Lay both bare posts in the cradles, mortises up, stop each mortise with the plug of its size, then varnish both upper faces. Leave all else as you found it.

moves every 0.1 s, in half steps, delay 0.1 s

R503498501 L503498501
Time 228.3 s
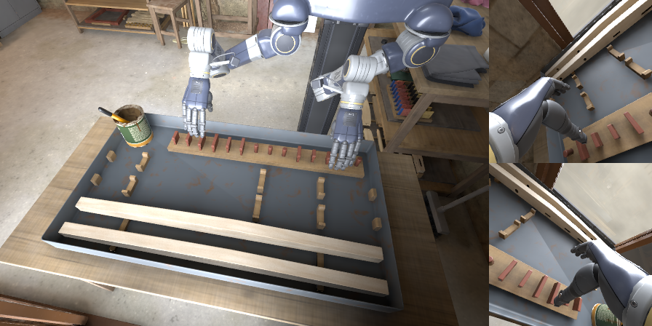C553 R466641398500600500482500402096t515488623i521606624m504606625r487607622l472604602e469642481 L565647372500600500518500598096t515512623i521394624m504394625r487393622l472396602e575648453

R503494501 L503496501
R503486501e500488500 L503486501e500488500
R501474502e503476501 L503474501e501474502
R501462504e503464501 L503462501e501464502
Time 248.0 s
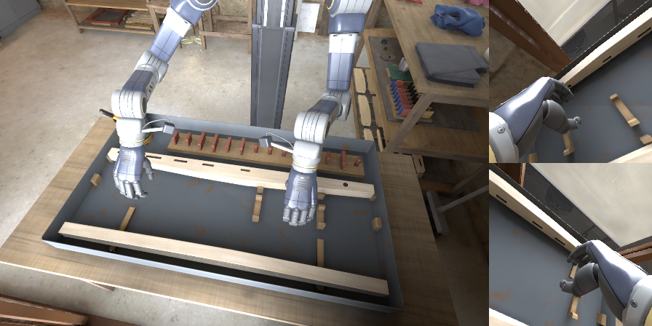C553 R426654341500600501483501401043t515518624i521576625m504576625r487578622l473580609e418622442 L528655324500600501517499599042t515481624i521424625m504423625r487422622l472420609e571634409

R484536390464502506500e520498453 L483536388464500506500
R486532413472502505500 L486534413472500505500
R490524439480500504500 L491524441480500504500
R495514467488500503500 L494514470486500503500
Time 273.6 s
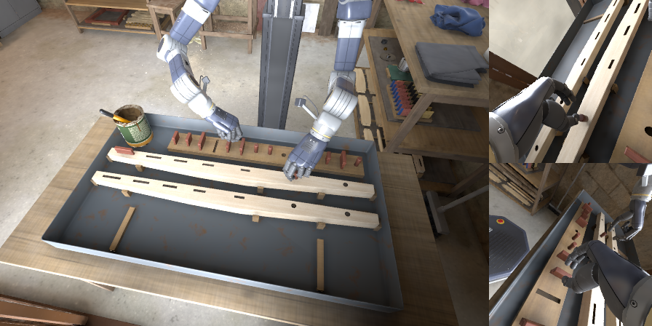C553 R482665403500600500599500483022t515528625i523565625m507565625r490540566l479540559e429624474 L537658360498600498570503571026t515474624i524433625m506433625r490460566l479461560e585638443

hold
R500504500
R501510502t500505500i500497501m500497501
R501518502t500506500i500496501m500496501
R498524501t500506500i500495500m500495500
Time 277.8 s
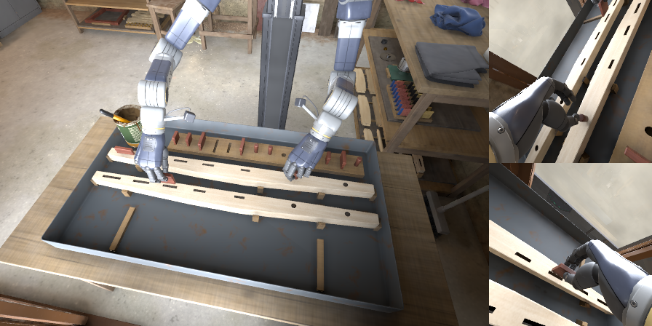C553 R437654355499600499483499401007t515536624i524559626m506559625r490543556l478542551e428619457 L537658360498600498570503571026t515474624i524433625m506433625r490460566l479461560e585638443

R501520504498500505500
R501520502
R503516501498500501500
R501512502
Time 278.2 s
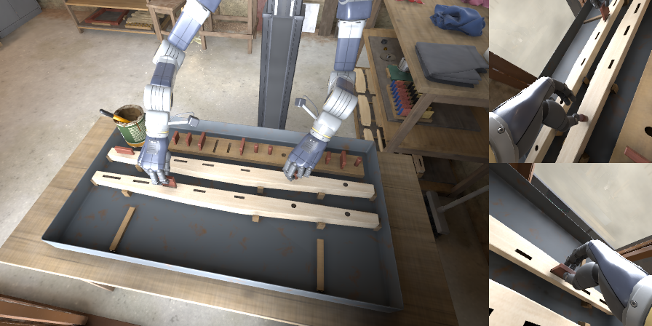C553 R437659355496600497483497402007t515536624i524559626m506559625r490543556l478542551e430621459 L537658360498600498570503571026t515474624i524433625m506433625r490460566l479461560e585638443

R501510502
R501508504
R501508504
R501506502
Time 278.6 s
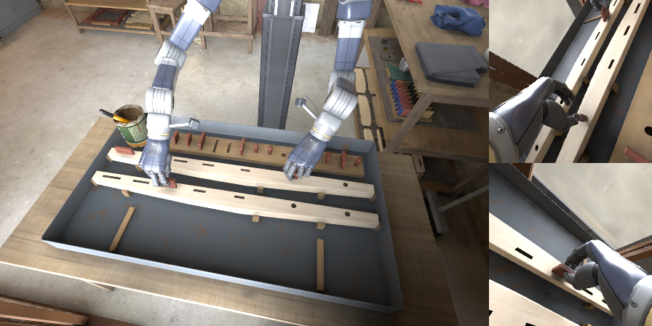C553 R437661355496600496483496402007t515536624i524559626m506559625r490543556l478542551e431622460 L537658361498600497570503571026t515474624i524433625m506433625r490460566l479461560e585638443

Rt501512496m500493496
hold
hold
R501506502t502521492i498488495m499490495r500500501
R501510502t504532485i497483493m498485493
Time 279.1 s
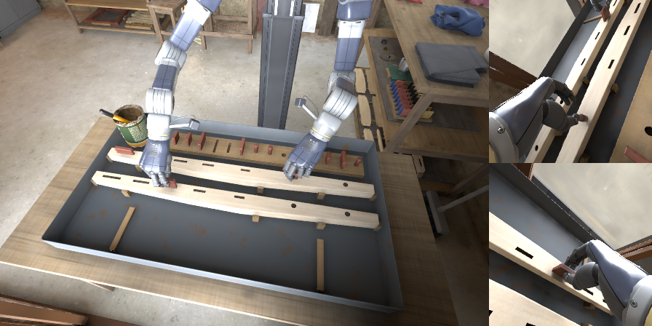C553 R437661355496600496483496402007t515536624i524558625m507559625r490543556l478542551e431622460 L537658360498600498570503571026t515474624i524433625m506433625r490460566l479461560e585638443

R501518504t505534483i497482492m498484492
R501526504r500500499
R501530504
R501532504
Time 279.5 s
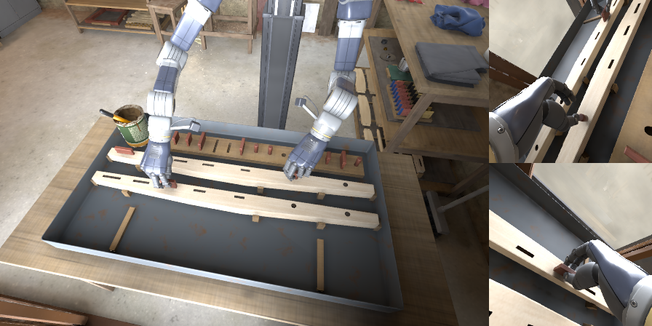C553 R437664355496600496483495402006t515537624i526557625m506558624r490543556l478542551e431623460 L537658361498600497570503571026t515474624i524433625m506433625r490460566l479461560e585638443

R501528504
R502520506
R502520506
hold
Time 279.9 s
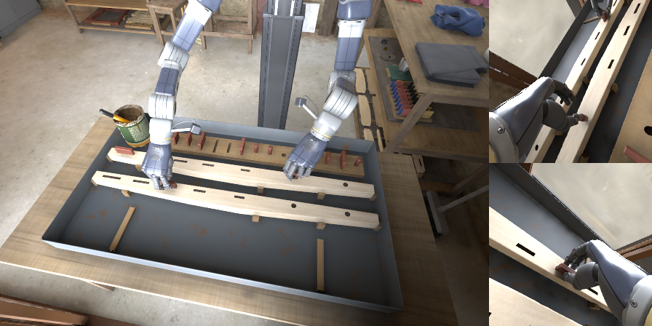C553 R437666355496600495483494402005t515537624i526557625m506558624r490543556l478542551e432624460 L537658361498600497570503571026t515474624i524433625m506433625r490460566l479461560e585638443

hold
R502518506t502518493i497492497m500492496
R502510506t501500500i500499500m500499500
R502490506t500498500i500501500m500501500e490492497
R501468508502498499500t500497500i500502500m500502500 L499498503
R500456517500490500500t500497499i500503499m500503499 L498498512
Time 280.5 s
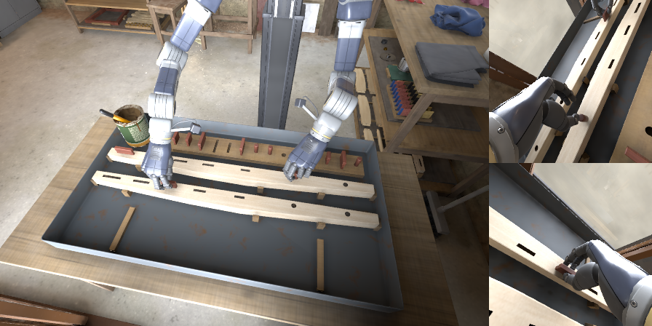C553 R437664355497600497483496402010t515535624i526560626m506560625r490543556l478542551e432623460 L537658360498600498570503571026t515474624i524433625m506433625r490460566l479461560e585638443

R499460530500478500500t500494500i500505500m500506500r500499502l500499501 L494498522
R498478548502462499500i499505500m500504500r500497503l501497503 L487498533
R492494561503452501500m500502501r500498506l500498505 L483498539
R491498568503446501500i498501500r500499504 L480500542502500499500
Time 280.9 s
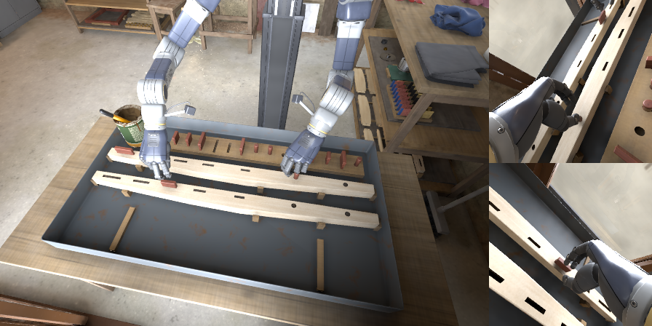C553 R436658363497600497504497400021t514529624i526565625m506565625r490540558l479539553e428622466 L535658366498600497570503571026t515474624i524433625m506433625r490460566l479461560e584639447

R494500571502442499500r500500503l500500503e479486549 L479500545
R495500573502442499500r500500502 L480500547
R493498574504442499500r500500502l501500502 L480500547
R493498574504440499500r500500502 L480500547502500499500
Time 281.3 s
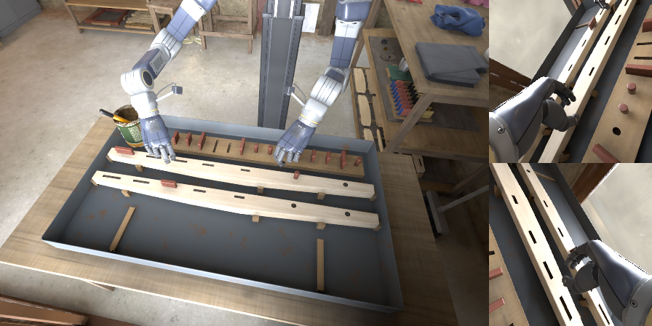C553 R435658379498600497546498411022t514529624i524565625m506565625r490540563l478539557e424620478 L530658375499600498570502571026t515474624i524433625m506433625r490460566l479461560e583640454

R492500572502440499500r500500502l500500502 L480498547
R492500572503442501500r500500502l500500502 L482500546
R493500574504442500500 L482500546
R493500574504442500500e480478510 L482500546502500499500
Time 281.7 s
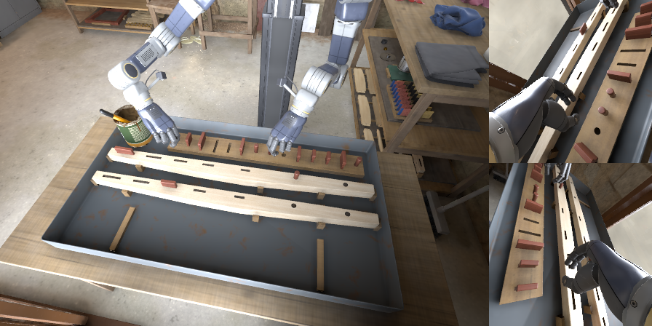C553 R433658395499600497580499440022t514529624i524565625m506565625r490540565l478539559e422617484 L525658386499600499570501571026t515474624i524433625m506433625r490460566l479461560e582641461

R494504569504444499500e480478508 L481502544
R494516559504452499500 L483516539
R496528545504464500500 L488530529
R499530529503478501500 L494532517
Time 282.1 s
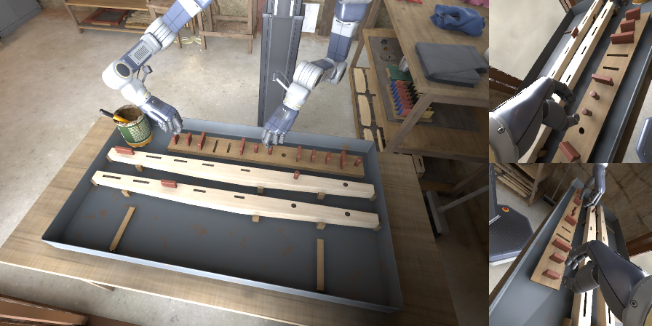C553 R431660409500600499597499476022t514529624i524565625m506565625r490540566l479539560e419614486 L521660395499600500570501571026t515474624i524433625m506433625r490460566l479461560e582641468

R500526515501490502500 L499526509
R502514506 L501514504
hold
hold
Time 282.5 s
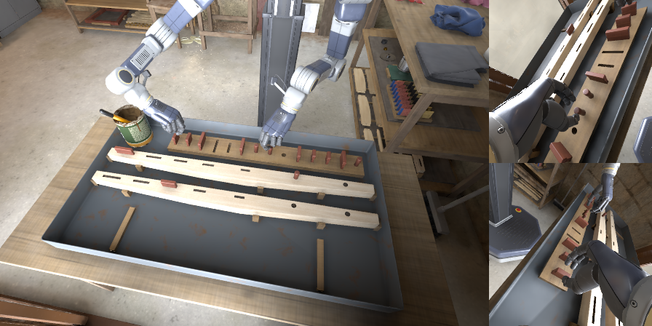C553 R431665412500600500599500483022t514529624i524565625m506565625r490540566l479539560e419615487 L520665396500600500570501571026t515474624i524433625m506433625r490460566l479461560e582640473

R501498502500500500500
hold
R503500501 L503500501
R502504499 L503504501
R502510499t501503500i500496500m500496500 L502510499t500497500i500502500m500503500
R501518502t501504500i500495500m500495500 L502520499t500496500i500509500m500504500
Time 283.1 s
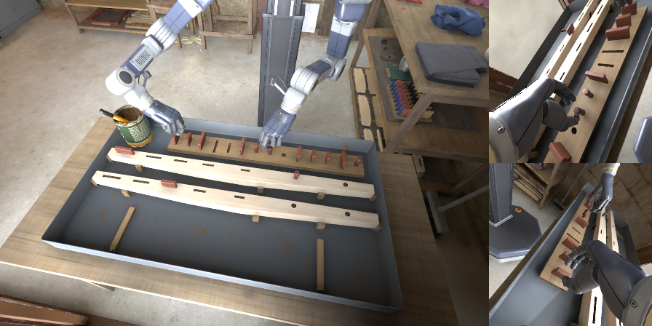C553 R431666411500600500599500483021t514529624i524565625m506565625r490540566l479539560e420615487 L520666396499600500570501571026t515474624i524433625m506433625r490460566l479461560e582640473

R501524502i500495500m500495500 L503526501t500496500
R501522502t500503500i500495500m500495500 L503522501t500496500i500504500m500504500
R501514502t500503500i500495500m500495500 L503514501t500496500i500502500m500504500
R503506501t500503500i500495500m500495500 L503506501t500496500m500504500
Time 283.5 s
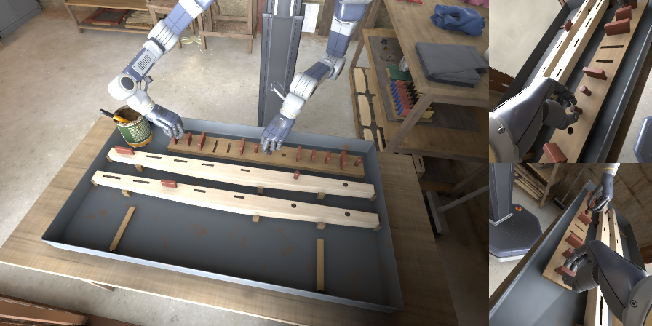C553 R431671412500600500598500483011t515533624i524559625m506559626r490540566l479539560e421616486 L520671396499600500570501571014t515469624i524440625m506438625r490460566l479461560e582640475

R503500501500500500500t499500500i499499500m500499500 Lt500499500m500501500
Rt500505498i499498499m500498498l500500499 Lt500494498i499503499m500502499r500500499l500500498
Rt501511496i499496498m500496497r500500497l501500497 L503498501t501489496i499505498m500504498r500500497
R501490502t502514496i499495498m500494497 L503490501t501489496l500500497
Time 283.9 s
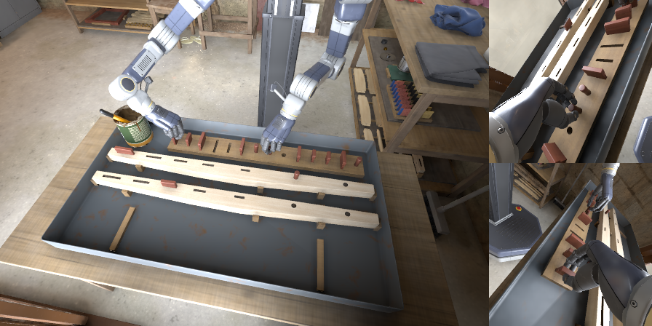C553 R431671412500600500599500483009t515533624i524557625m506557625r490540566l478539559e421616486 L521671396499600500570500571010t515466624i524441625m506440625r490460565l479461559e582640475

R501476502t501512497r500500497l501501497 L503478501t501489497i499506499m500505498r500500497
R503454501i499494498r500500497l501500497e486482502 L501456502t501490497r500500497l501499498
R504436500l500500498e481476501 L503436501i499506498m499506498r500500497l501499498
R504434494500506500500r500500497l500500498 L509434496r500500497l501499498
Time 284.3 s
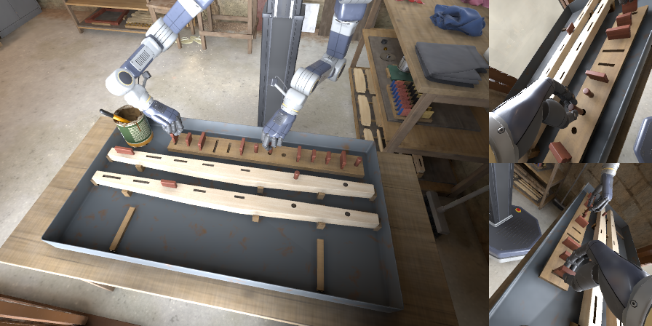C553 R431664412500600500599500483008t515534624i524557625m506557625r491540561l479539555e419615486 L521664396499600500570501571009t515465624i524442625m507440625r490460561l479460556e582640473

R510444483500514500500 L518446491r500500497l500500498
R521466466500526500500r499500497l500501498 L537466479
R528486448500538500500 L553486466m500505498r500499498l500500498
R536494434500548500500 L565496459
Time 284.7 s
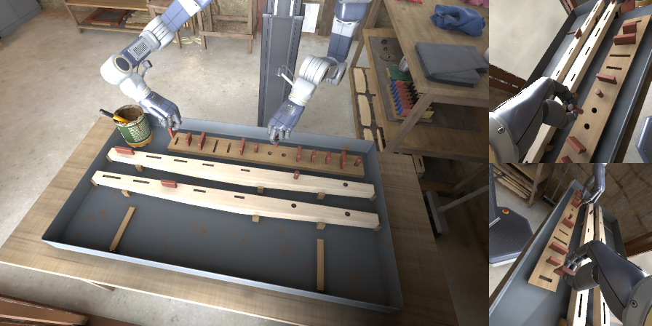C553 R434654406500600500595500468008t515534624i524557625m506557625r490540558l479540553e418612485 L526654392499600500570501571009t515465624i524442625m506441625r490460558l479460553e582641467

R540498428500556500500r500501499l500501498e511516480 L574500455
R542498427498558501500 L576498452r499499499l500499499
R541498425498556501500 L574498453
R541498425498558501500r500502499 L574500453499500498500
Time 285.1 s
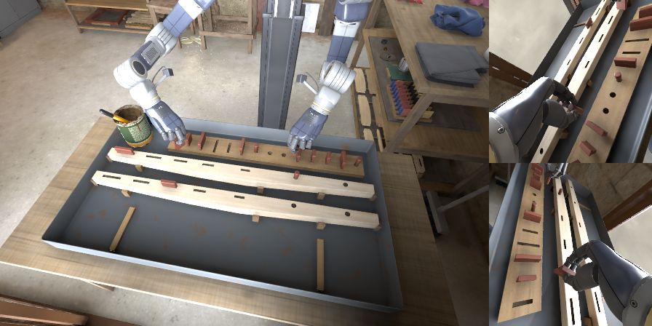C553 R443654387500600500570500428008t515534624i524557625m506557625r490541557l478541551e421617479 L544654380499600500570501571009t515465624i524442625m506441625r490458557l478459552e582641461

R541500425498558501500 L576500452t500490497r500499499l500499499
R541498425498558501500 L576500452
R541498425498558501500 L574500453
R540498423498556501500e519502434 L574498453
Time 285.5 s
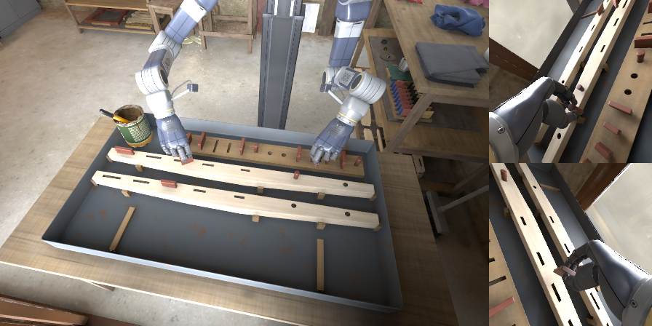C553 R451654372500600501537500407008t515534624i524557625m506557625r490542556l478541551e424619471 L559654370500600500570500571009t515465624i524443625m506440625r490458556l478458551e583640455

R539500426498556501500e524498426 L574498453e529490454
R537500431498554501500e529496423 L569500457
R532498440499548503500 L561500464
R521498457499534503500 L543498474
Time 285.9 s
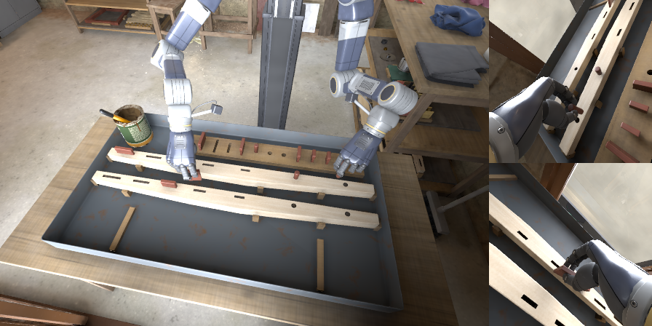C553 R459654356501600500497500400008t515534624i524557625m506557625r490542556l478541551e429619455 L574654360500600500570500571009t515465624i524443625m506440625r490458556l478458551e589638445

R514498475498520501500 L526498485
R504498490500510500500 L511498496
R500500500500504500500
hold
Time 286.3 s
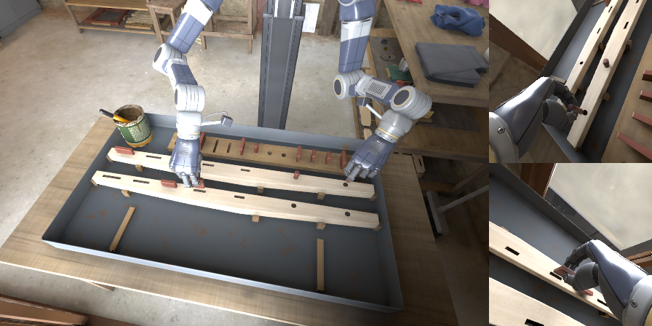C553 R461654350500600500483500402008t515534624i524557625m506557625r490542556l478541551e433618447 L579654357500600500570500571009t515465624i524443625m506440625r490458556l478458551e591637441

R501498502
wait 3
L501498502
hold
R499500503
L498500501
R499500503
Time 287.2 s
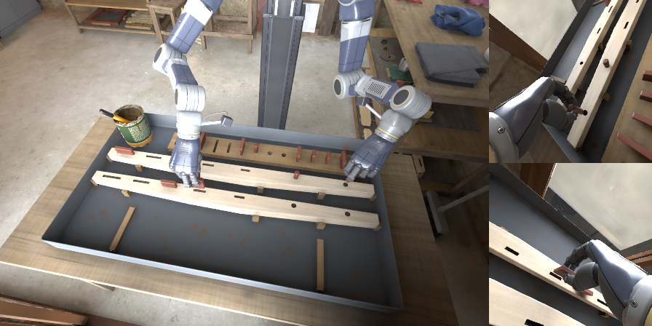C553 R461654350500600500483500402008t515534624i524557625m506557625r490542556l478541551e433618447 L579654357500600500570500571009t515465624i524443625m506440625r490458556l478458551e591637441

hold
L501498502
Rt502512496r500501499l500501500
R500502500502500499500 L501502504498500501500
R500508500506500498500 L502508506495500504500
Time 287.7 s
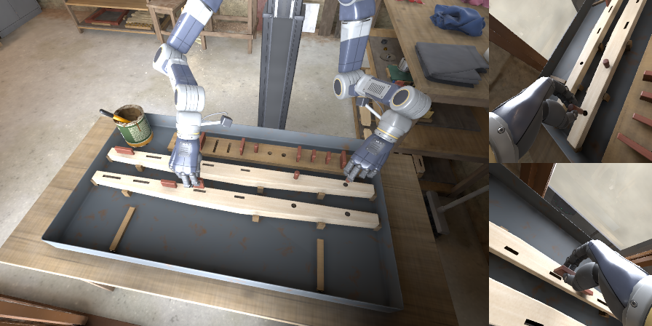C553 R461654350500600500483500402008t515535624i524557625m506557625r490543556l478542551e433618447 L579654357500600499570500571009t515465624i524443625m506440625r490458556l478458551e591637441

R500514500506500498500 L502516506493500505500
R498518501506500498500 L500520506494500502500
R498518501 L500518504
R500516500 L501516502498500501500
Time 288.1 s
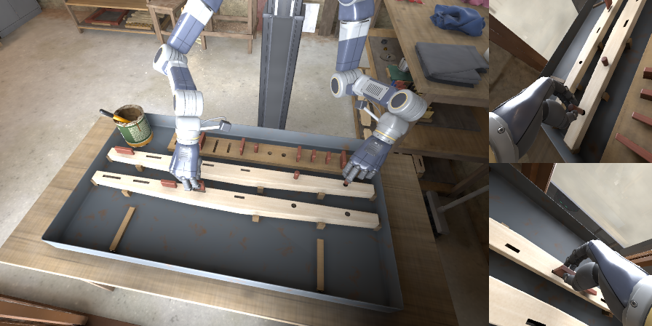C553 R461658350502600505483505402007t516535624i524557625m506557625r490543556l478542551e434618446 L579658357498600496570505571009t515465624i524443625m506440625r490458556l478458551e590638445

R501514502 L501514502
R501510502 L501510502
R501508502 L499508503
L499508503
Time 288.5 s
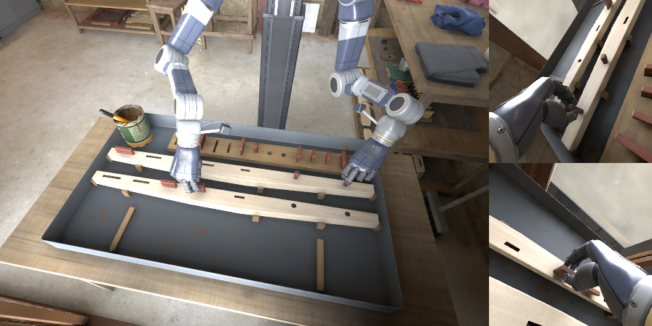C553 R461660350502600504483505402007t516535624i524557625m506557625r490543556l478542551e434618446 L579660357497600495570506571008t515465624i524443625m506440625r490458556l478458551e589639446

R501506502
hold
Lt501491497m500506497r500499500
hold
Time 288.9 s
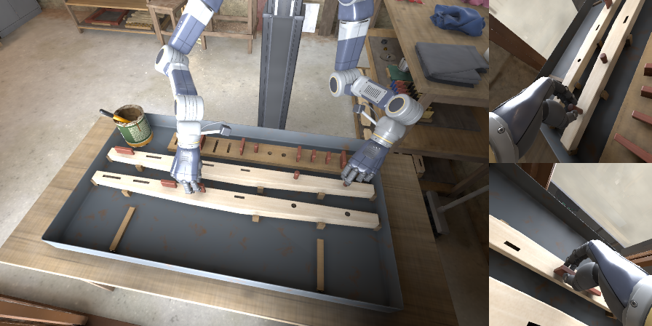C553 R461661350502600504483505402007t516535624i524557625m506557625r490543556l478542551e435619446 L579661357497600495570505571008t515465624i524443625m506441625r490458556l478458551e589639446

Rt502514495i498493497m499492497r499500501 Lt501493498i499503499m500504498
R501504504t503525490i497487495m499487494l501499501 Lt500497500i500501500m500501500r500501500
R501508504t504532484i496483493m499484491 Lt500501500i500499500m500499500
R500516504t504533484m499484491 L501492502t500502500i500498500m500498500
R500526504i497483493m498483491 L498480501t500503500i500496500m500496500
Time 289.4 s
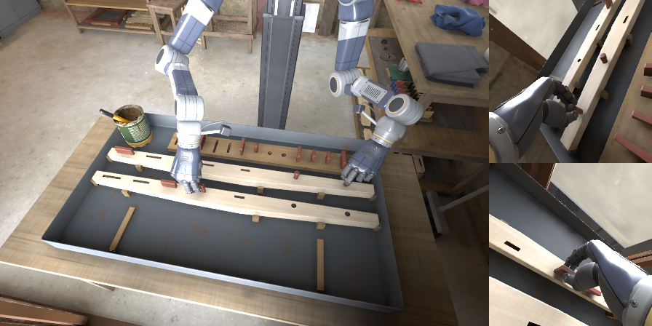C553 R461661350502600504483504402006t516535624i523557625m507556625r489543557l478541551e435619446 L579661357497600495570505571010t515466624i524442625m506440625r490458556l478458551e589639446

R500530504i498482492r500500499l500501499 L493472494t500504500i500496500m500496500
R500530506 L488474487
R500526506i497483493m504485493 L484484483i500497500m500498500r500500501l500501501
R500520504 L482496483t500501500i500497500r500501502l501503503
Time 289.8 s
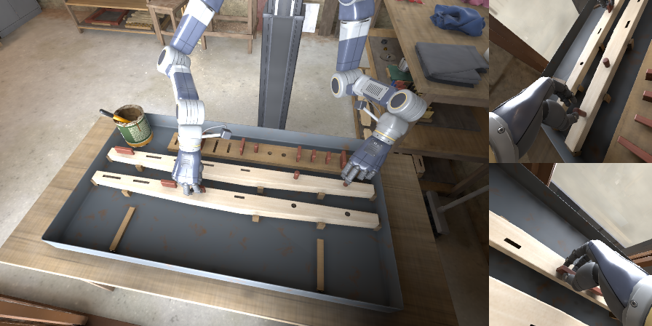C553 R461666350502600504483504402006t516535624i526556625m500555624r490543556l478542551e436620447 L578656356497600495570505571019t515471624i524438625m506436625r490458556l478458551e590638443

L490508491t500501500r500501506l500501503
L497520497i500498500m500499500r500501504l501501505
L500526500t500501500
R502518506503500501500 L501532502t500502501r500500502l500500503
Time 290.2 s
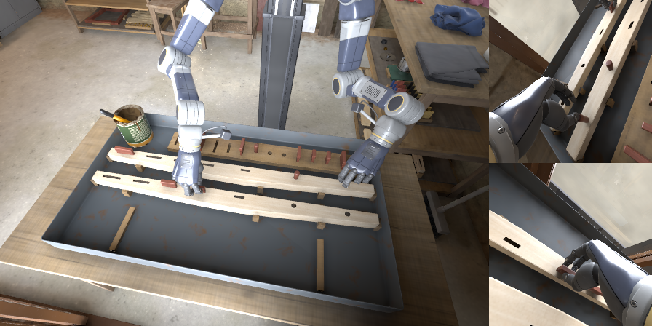C553 R461666350502600503483504402006t516535624i526556625m503556625r490543556l478542551e436620447 L576657353497600495570505571021t515470624i524435625m506434625r490459561l478460555e590637442

L501534502t500504501l500500502
Rt502534483i494483492m502485492 L501530504r500500502
L501522504t499505502r500500502
Lt499506502r500500502
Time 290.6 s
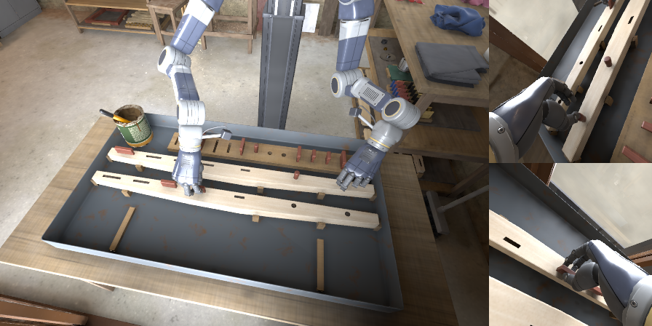C553 R461666350501600503483503402006t516535624i526556625m502556625r490543556l478542551e436620447 L576661354498600495570505571020t516469623i524434625m506434625r490459563l478460558e590638443

L501520502t498507502l500501501
Lt498508502
Rm505484492 Lt498509502
L501526502t497510502
L501530502t497510502l501500500
Lt497511502
Rt502533484i495482492m505483491 L501530504
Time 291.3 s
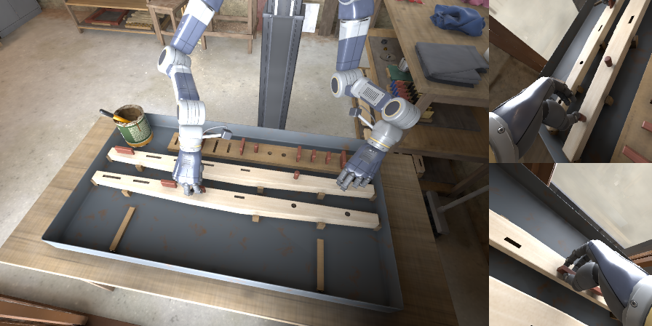C553 R461666350501600503483503401006t515535624i524556625m500555625r490543556l478542551e436620447 L576661353498600495570505571020t516470624i524434625m506434625r490459565l478461559e590638443

Lt496512502
hold
Lt497512503
Rt500518493i504489496m503490495 L501528504t497514503i500499501m500499501r500501501
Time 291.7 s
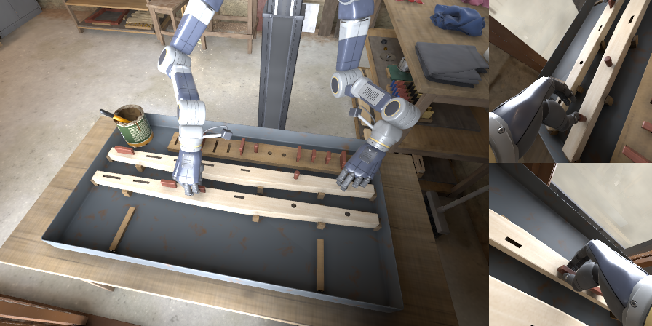C553 R461666350501600503483503401006t515536624i516556625m502556625r490543556l478542551e436620447 L576661353498600495570505571022t515471624i524434625m506434625r490459565l479461559e590638443

R499514503t500499500i501500500m500499500 L501526504
R500500504t500498500i500501500m499501500e493494499 L501516504t498514501r500500501
R502476506t499498500i499503500m498502500 L504500505t498514501
R512458508500494500500t500497500i499503500m499503500 L508488510t499513501
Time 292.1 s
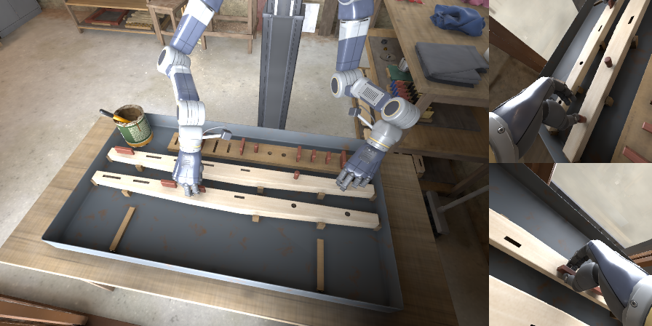C553 R461666350501600504483504402009t515533624i518558625m502558626r490543556l478542551e436620447 L575661353498600495570505571025t514473625i524433626m506433626r490460566l479461559e590638443

R531456518500484500500t500495500i500506500m500506500r500499502l500499501 L513482516
R556470531500472500500i503505500m503506500r501497503l501497503 L514484524498500501500t502494500
R580488543499458498500i505504500r500498506l500498504 L519492531t502490499
R597498549497448499500m503502500r500499504l501499506e500506511 L524498533502500499500t502490499
